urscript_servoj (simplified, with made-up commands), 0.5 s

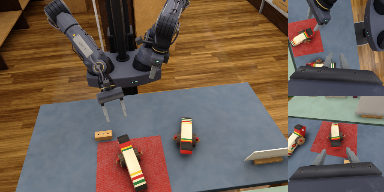R joints -17 33 6 103 -80 22 69, 586 -42 953, 67 19 -71, 26 -96 0, 66. L joints -4 25 17 71 -12 90 -84, 485 133 1091, -5 -24 -97, -97 26 -1, 24. Torso joints 456. Base. Camera 1282 39 1717, -73 5 -69, 11 99 -5
right: servoj([-0.2913, 0.5782, 0.1116, 1.7962, -1.3922, 0.3774, 1.2016])
right: rq_move(102)
left: servoj([-0.0769, 0.4369, 0.2904, 1.2419, -0.2074, 1.5651, -1.4717])
left: rq_move(200)
set_torso([0.456])
set_base([0.000, 0.000, 0.0000])

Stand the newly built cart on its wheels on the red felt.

halt
